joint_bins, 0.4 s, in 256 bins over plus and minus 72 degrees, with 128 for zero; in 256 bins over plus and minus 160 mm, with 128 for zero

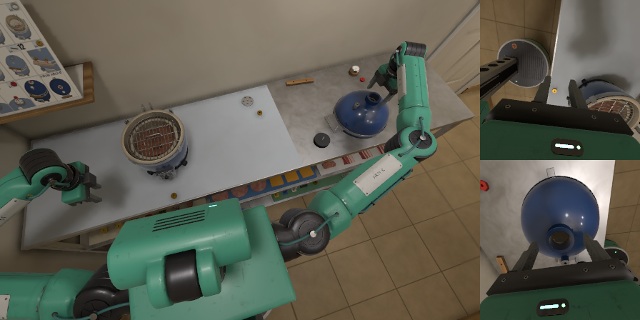R joints 106 74 -105 46 -87 93 -122, 508 -829 168, 0 0 -100, -100 -4 0, 88. L joints 123 73 -99 135 -68 99 -26, 370 308 253, 0 1 -100, 100 1 0, 35. Torso joints 578. Base. Camera 45 -76 940, 40 -11 -91, -29 -96 -1

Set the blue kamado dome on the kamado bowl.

123 129 128 129 130 123 128 203 128 128 128 128 128 128 128 82 128 128 128 128
